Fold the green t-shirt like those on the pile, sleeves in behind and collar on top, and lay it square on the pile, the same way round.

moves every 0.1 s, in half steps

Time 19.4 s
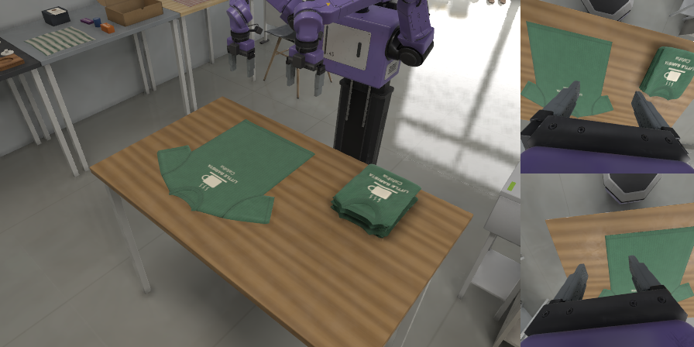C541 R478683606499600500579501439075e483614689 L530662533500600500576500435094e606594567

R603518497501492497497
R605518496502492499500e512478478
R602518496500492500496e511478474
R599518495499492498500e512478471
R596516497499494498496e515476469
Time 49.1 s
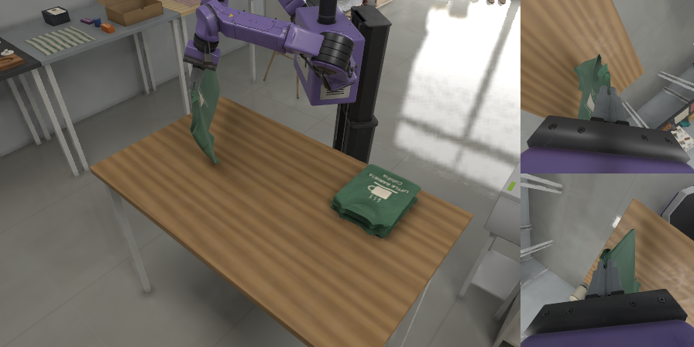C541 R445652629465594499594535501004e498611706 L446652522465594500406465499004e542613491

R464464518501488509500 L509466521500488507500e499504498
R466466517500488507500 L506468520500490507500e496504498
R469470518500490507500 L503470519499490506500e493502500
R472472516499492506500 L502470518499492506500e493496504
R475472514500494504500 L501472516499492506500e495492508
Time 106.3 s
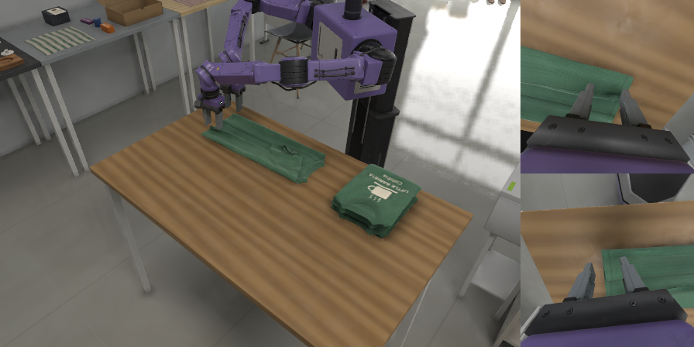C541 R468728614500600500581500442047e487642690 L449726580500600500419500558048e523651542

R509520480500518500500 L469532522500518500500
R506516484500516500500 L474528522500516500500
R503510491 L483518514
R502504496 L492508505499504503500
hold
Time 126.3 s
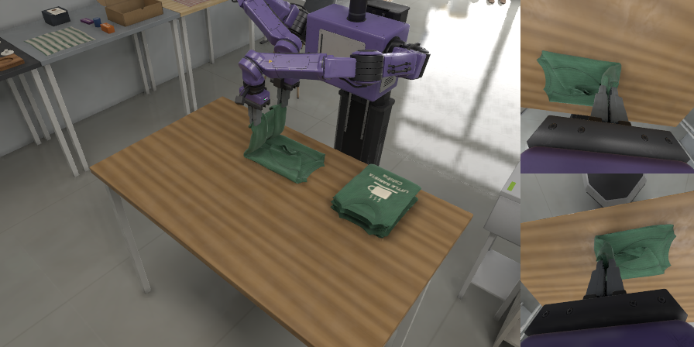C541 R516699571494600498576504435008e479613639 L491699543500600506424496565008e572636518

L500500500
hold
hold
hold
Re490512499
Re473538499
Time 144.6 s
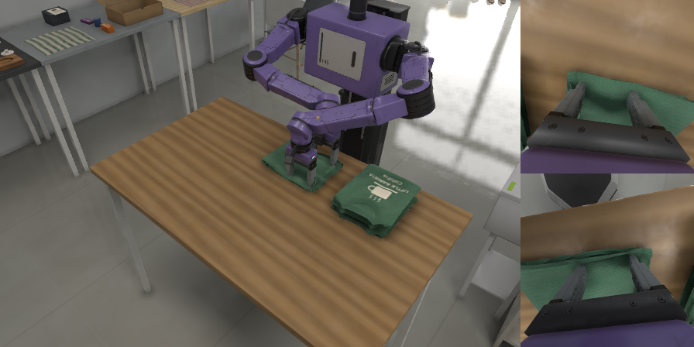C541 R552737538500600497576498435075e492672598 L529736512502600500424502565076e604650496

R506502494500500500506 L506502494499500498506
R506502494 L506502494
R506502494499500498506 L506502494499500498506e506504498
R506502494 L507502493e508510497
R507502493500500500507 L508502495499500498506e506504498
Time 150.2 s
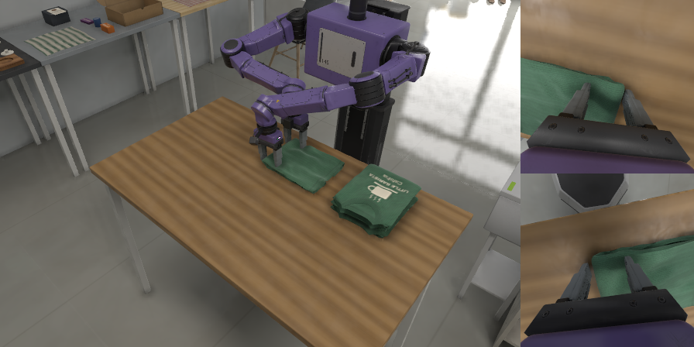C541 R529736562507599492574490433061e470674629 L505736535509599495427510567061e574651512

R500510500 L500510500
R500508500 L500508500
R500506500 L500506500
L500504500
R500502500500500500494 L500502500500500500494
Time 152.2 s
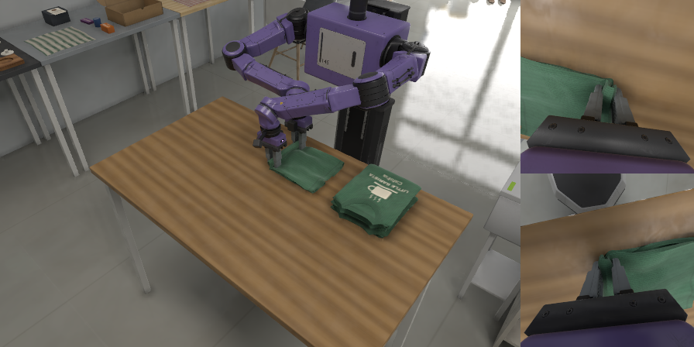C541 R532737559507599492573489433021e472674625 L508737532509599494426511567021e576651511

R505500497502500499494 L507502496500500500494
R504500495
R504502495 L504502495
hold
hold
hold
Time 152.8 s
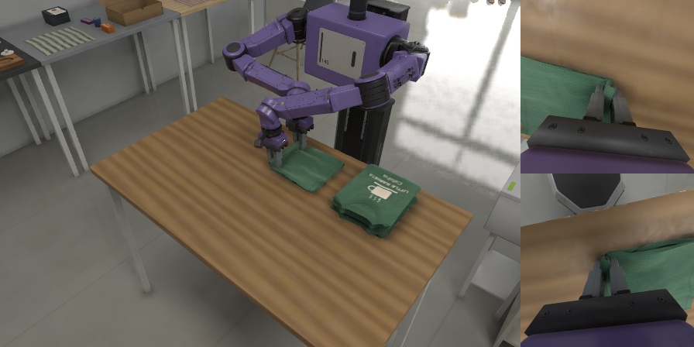C541 R533737558507599492573490433016e472675624 L509737532509599494426511567017e577650510

R500502500500500500494 L502504499500500500493
hold
hold
hold
R500502500500500500496 L501504497500500500493
hold
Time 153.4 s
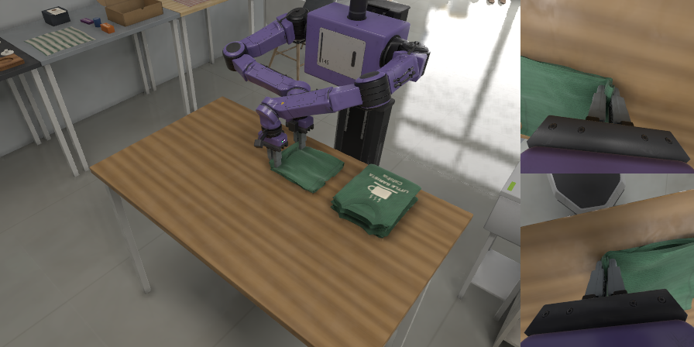C541 R533737558507599492573490433009e472675624 L509736532509599494426511567012e577650510

hold
hold
R499502498500500500495 L502506499500502500494
R502502499500500500495
hold
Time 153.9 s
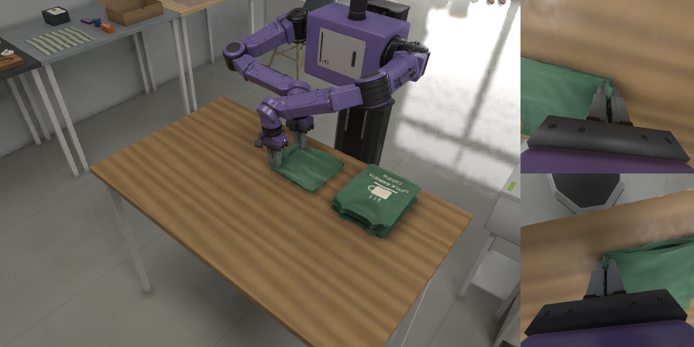C541 R533737558506599492573490433008e472675624 L509736532509599494427511567011e577650510

R500504500
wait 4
R500498500 L501502497502498499500
R500490500498500501500 L501496497
R501484497 L502488496
R502480496 L502482496
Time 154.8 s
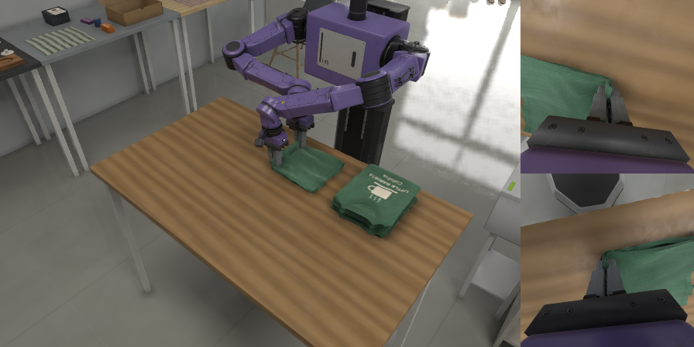C541 R533735558506599491573489433008e472673624 L509735531509599495426510567011e578649509

R504476495e502490492 L504476495e510492493
R507470496501498502500e501486490 L506470494
R509464492e504480483 L509464492501500502500
R512458490503500501500e506474477 L511458488
R515454486504500502500e509470470 L515454486504500502500
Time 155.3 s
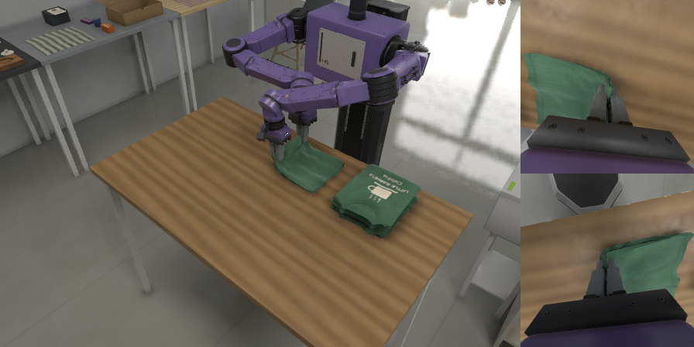C541 R535728556505599491574490433007e473669620 L511728530508600495426510567011e581646507

R516452485 L515452486
R515450483502500503500 L515450483504500502500
R515448483502500503500 L515448483
R515448483504500502500e513460472 L515448483502500503500
R515448483504500502500e516468473 L515448483
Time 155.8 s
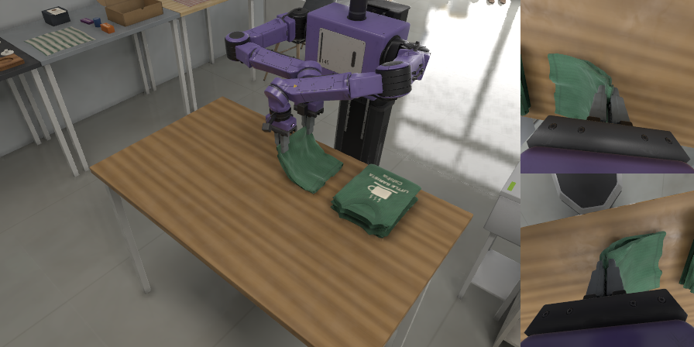C541 R539714552503600494574494433008e476660613 L515714525506600498426506567011e589639504

R514448484 L515448483502500503500
R514450484502500503500 L512448482
R512448482501498502500 L514450481503498501500e529482493
R511448481501496502500 L515448479503496501500e527484494
R511446481501494502500 L514446477503494501500e527484494
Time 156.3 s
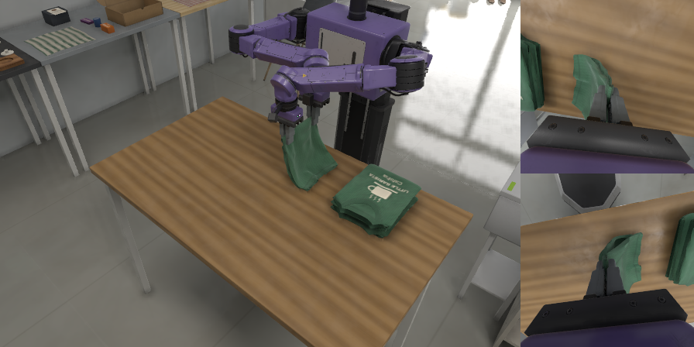C541 R542703548501600496575496434007e479651608 L518703521504600499425503566011e596634502

R509446480502494503500 L514446477501494502500
R505446482502494503500e520468483 L513446475501494502500
R502448484502492503500 L511448476501494502500
R499450487501492502500 L506448480502492503500
R492450488502490503500 L502450482502490503500
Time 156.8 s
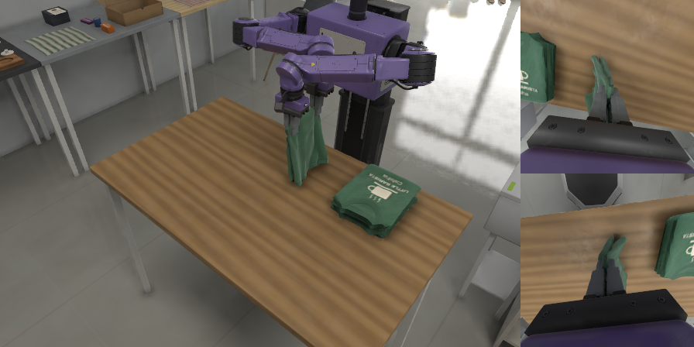C541 R543691544499600497578499438007e484643604 L520691516502600501422501562011e602629502

R486452490502488503500e509472499 L498450482502488503500
R481452493503484505500e509474499 L497452481504484502500
R473452491503480505500e506478501 L495452477503478505500
R467452490504476507500e506478501 L495454474504474507500
R465454490505472508500e507480500 L494454473504472507500
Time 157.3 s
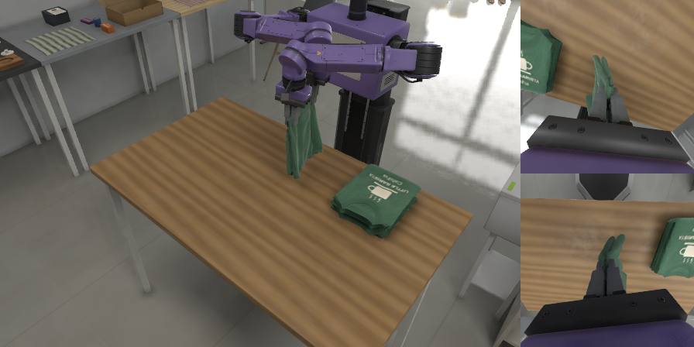C541 R537679542496600500586503450007e485637604 L520679511498600504413496550010e605625503

R462456489504470509500 L496458472504470507500
R461462487504470509500 L494462473503470508500
R460468490503470508500 L495466474503470508500
R461472492503472508500 L494470480501472509500
R461474492501474509500 L495474482501472509500
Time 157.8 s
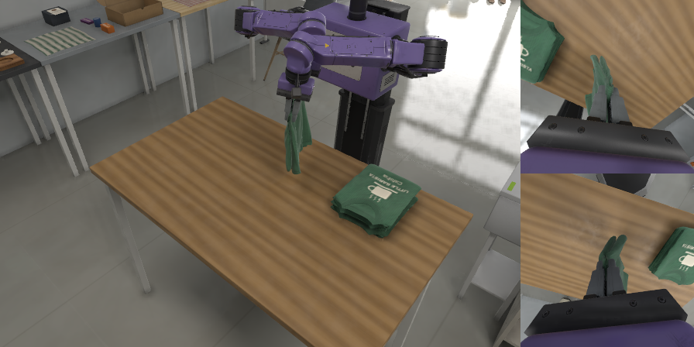C541 R527669539489599500596511475007e486633605 L518669504490599505404489525010e607621504

R461476492501474509500e498502501 L493478485501472509500
R462478493501474509500 L493478485503472508500
R459480496503474508500 L491480489503474508500
R456482495501474509500e493488514 L490480492500474507500
R455482496501474509500e491488515 L488482496500474507500
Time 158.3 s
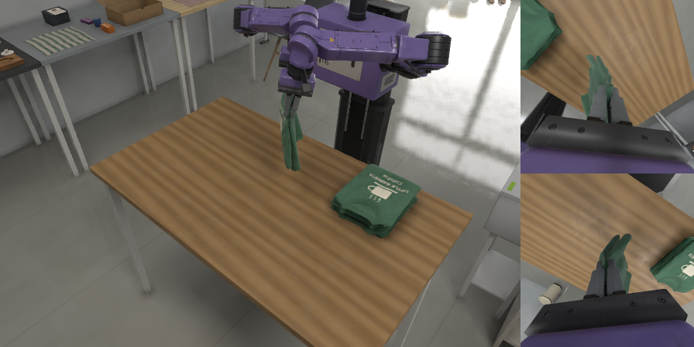C541 R518665537482598498598518496007e485633607 L516665501482598503402482503010e609619505

R456484498501474509500e489490517 L489484498500474507500
R454486499498474508500e486494519 L487486499498474508500e503494501
R454490499498474508500 L486488500498472508500
R454492499498474508500 L485492503498472508500
R457494499500476507500e484504520 L486494504500474507500
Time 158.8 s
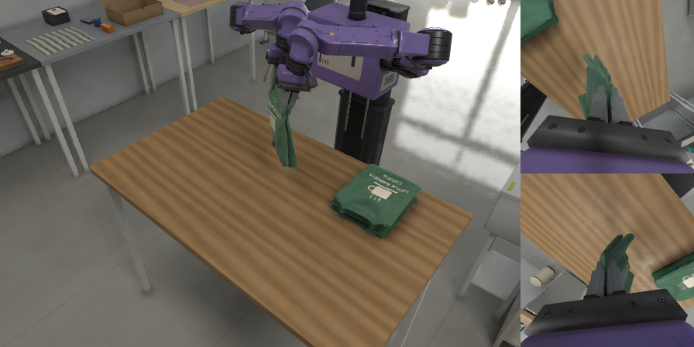C541 R507662537477597493596524517007e481632611 L513662501476597498405476482010e610617506

R468496499499484506500 L491496504499484506500
hold
hold
hold
hold
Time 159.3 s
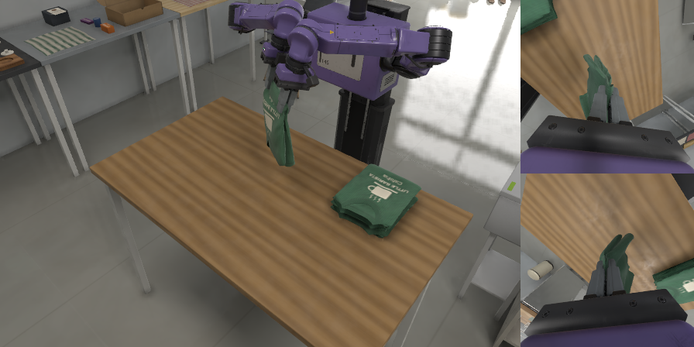C541 R504662536475597491594526521007e480632613 L512662501474597496406474478010e610616506

L500500500
hold
hold
hold
hold
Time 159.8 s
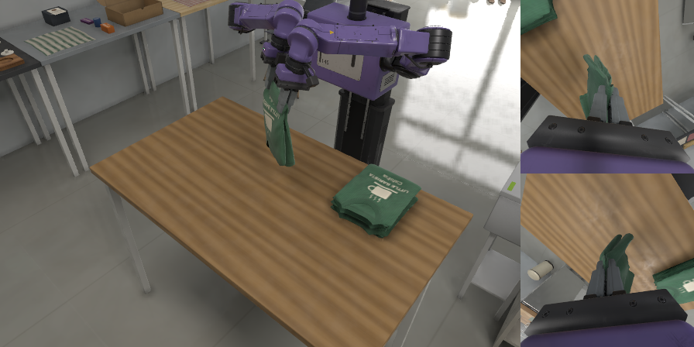C541 R504662536475597491594526521007e480632613 L512662501474597496406474478010e610616506

hold
hold
hold
hold
hold
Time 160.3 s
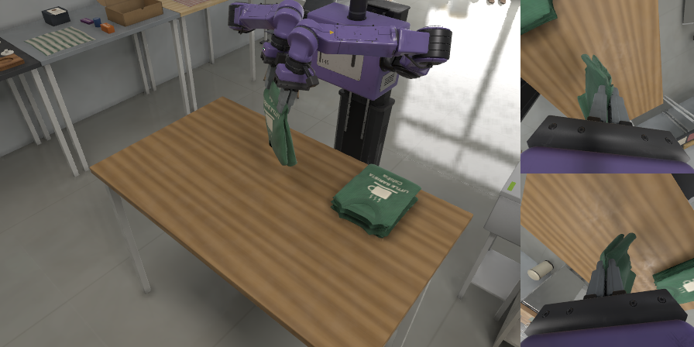C541 R504662536475597491594526521007e480632613 L512662501474597496406474478010e610616506

hold
hold
hold
hold
hold
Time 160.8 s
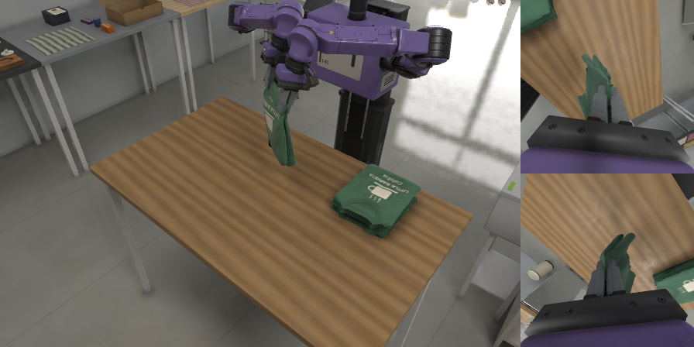C541 R504662536475597491594526521007e480632613 L512662501474597496406474478010e610616506

hold
hold
hold
hold
hold
hold
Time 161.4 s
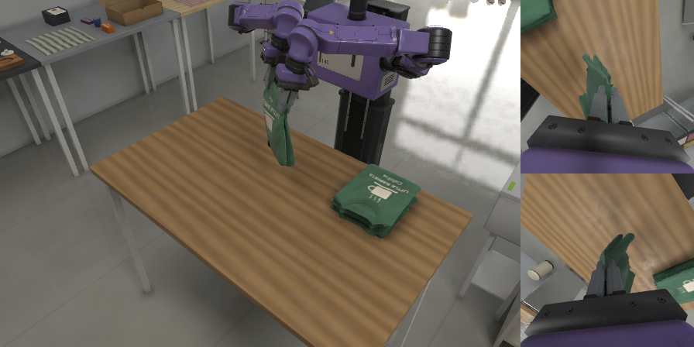C541 R504662536475597491594526521007e480632613 L512662501474597496406474478010e610616506

hold
hold
B500500501
B501500507
B503500519
R502500499 B505500533
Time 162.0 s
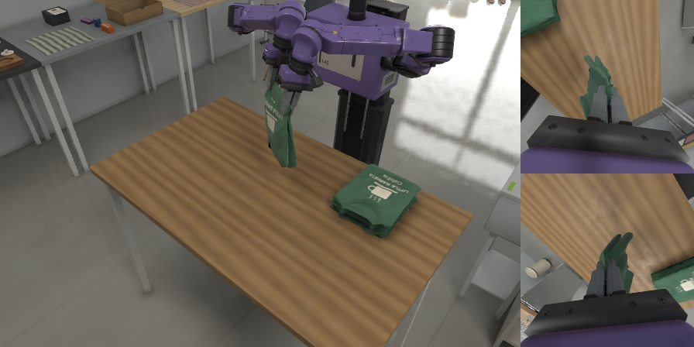C541 R506661533476597490593526524007e480632610 L516661499475597495407474474010e612616506

L504500495 B506500546
R505500497501498502500 B508500556
L505500497 B509501565
B510501571
R502500499 B510501574
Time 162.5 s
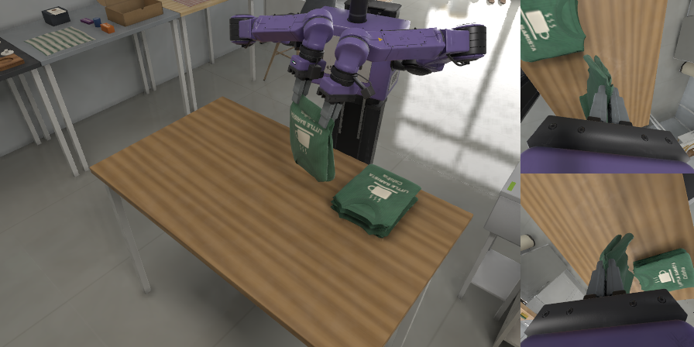C541 R524662514478596486586526544007e483632582 L541662482476597490414474456010e634616510

L503500501500498500500 B511501574
B511501573
B510501569
B509501563
B508501554
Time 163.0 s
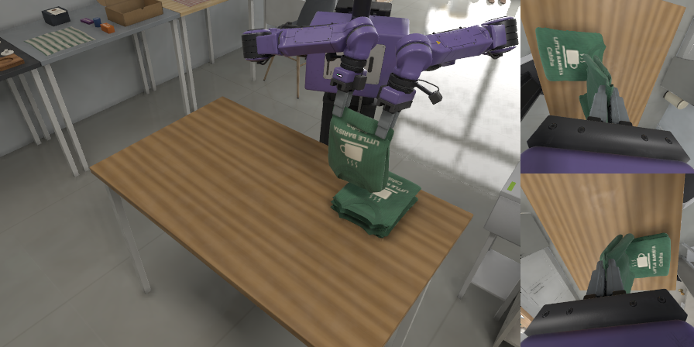C541 R555662494483596480570526566007e494632550 L580662468480597484431474433010e659616521

R498498504 L497498502 B506500544
B504500531
R495500503 B502500518
L497498502
R494500502 L496498500500500500500
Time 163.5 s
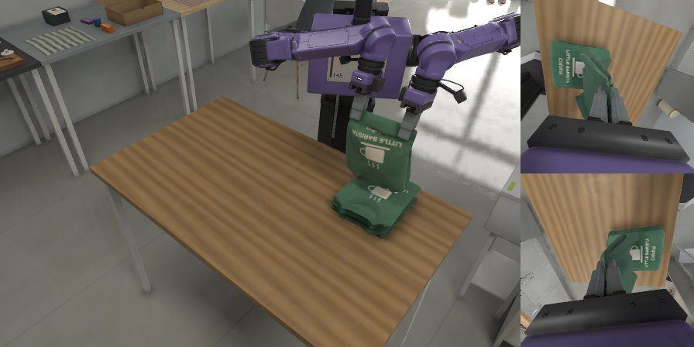C541 R564662491484596479564526572007e500632539 L591662467481597482436474428010e668616527

hold
hold
hold
hold
hold
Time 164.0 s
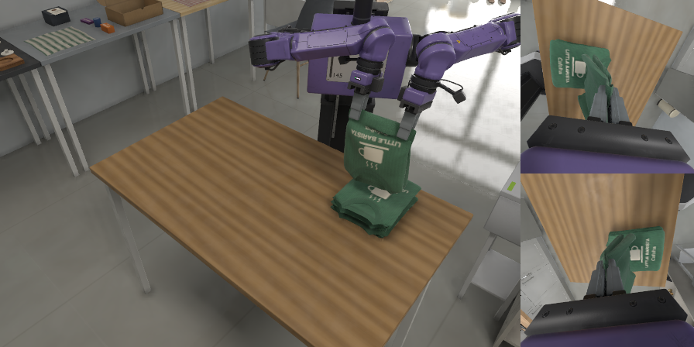C541 R563662491484596479565526572007e500632540 L590662467481597482436474428010e667616527

hold
hold
hold
hold
hold
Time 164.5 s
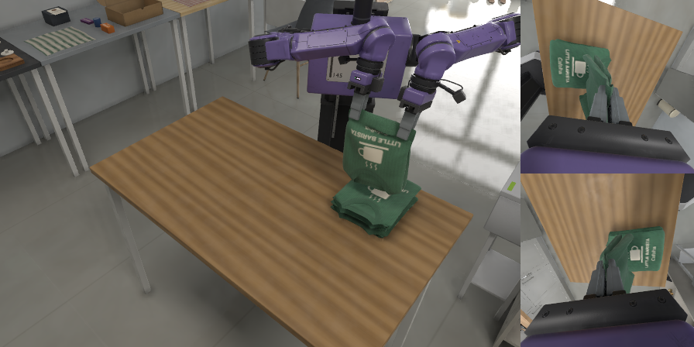C541 R563662491484596479565526572007e500632540 L590662467481597482436474428010e667616527

hold
hold
hold
hold
hold
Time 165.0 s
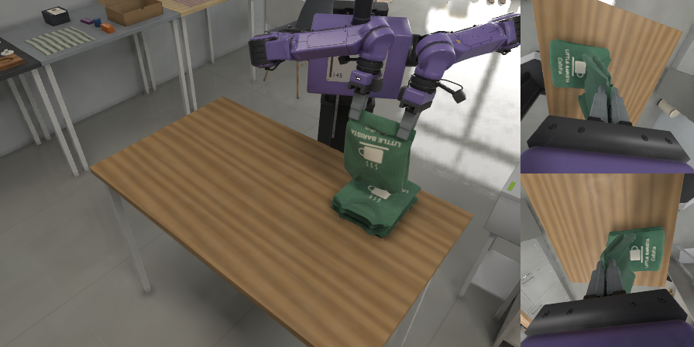C541 R563662491484596479565526572007e500632540 L590662467481597482436474428010e667616527

hold
hold
hold
hold
hold
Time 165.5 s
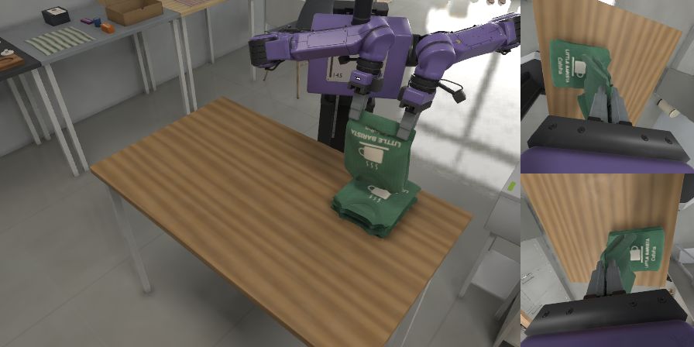C541 R563662491484596479565526572007e500632540 L590662467481597482436474428010e667616527

hold
hold
hold
hold
hold
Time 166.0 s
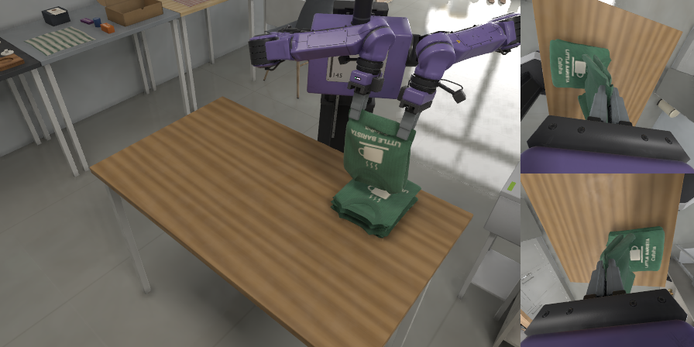C541 R563662491484596479565526572007e500632540 L590662467481597482436474428010e667616527

hold
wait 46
R496500486497500502500 L495500484497500502500
R490502470494500506500 L489502472494500506500
R487504461493502507500 L486504459493500507500
R486504459493502507500 L484506458491502508500
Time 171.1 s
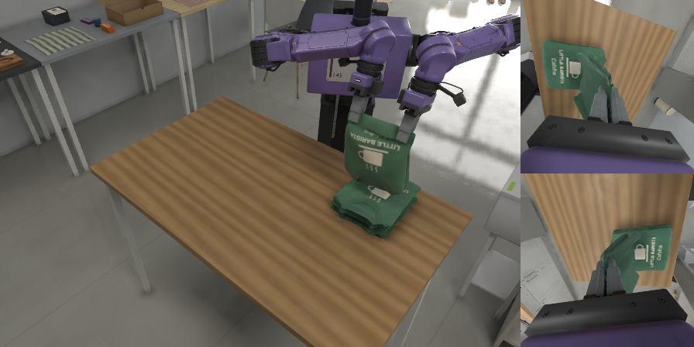C541 R562662487482595476564530571007e501633539 L588662462478595480436470429010e666617525

R487504461491502508500e510514493 L483504459491502508500
R483506463491500508500e509518492 L483504463491500508500
R483506466491500508500e504512495 L482506464491500508500
R479506464491500508500e502502499 L481506463489500509500
R480508465491500508500e500502500 L479508464491500508500
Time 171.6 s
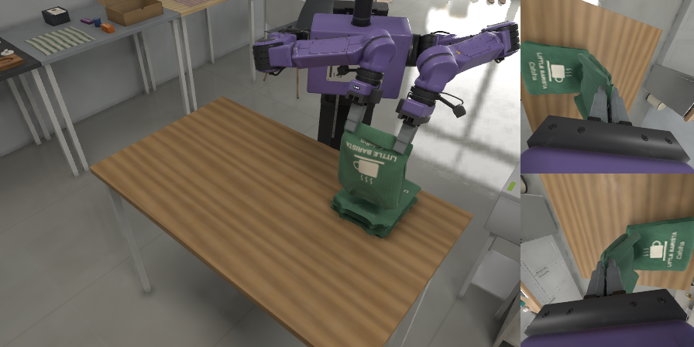C541 R558663477475592470563539568007e503635538 L584664453472592473438461432010e663620522

R477508465491500508500 L477508465491500508500
R474510467489500509500 L474510467491500508500
R470510465489500509500 L470510465489500509500
R467512464489500509500 L469512463488498510500
R466514462489500509500e492530495 L466512462489498512500
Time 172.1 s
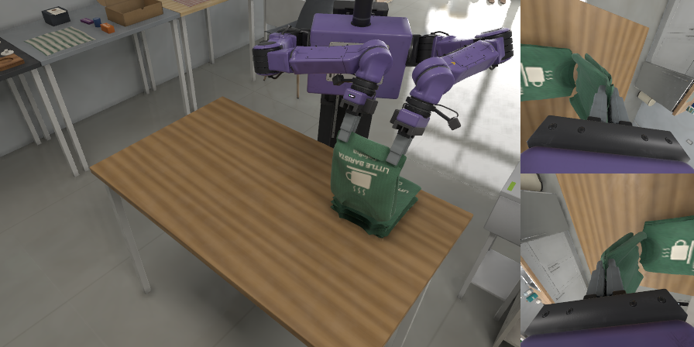C541 R552666470470588464560547564007e503638537 L578666445467588467440453435010e658624519

R467516464489500509500 L469516463489500509500
R471516466491500508500 L470516465491500508500e481528486
R477518472491500508500 L477518472491500508500e487524487
R481520479493500507500 L483518478493498507500
R489520486493500504500 L489520486494500506500
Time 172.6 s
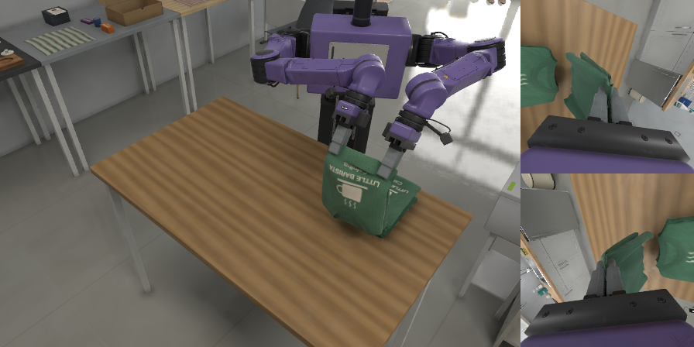C541 R545670461463583457556556560007e502644536 L571670437460583460445444439010e654629516

R492524491495500503500 L490524492494500506500
R494528494495500503500 L494528494
R495530496 L497530495497500502500
R496528498498500504500 L498530497497500502500
R497526499e497520499 L497528499
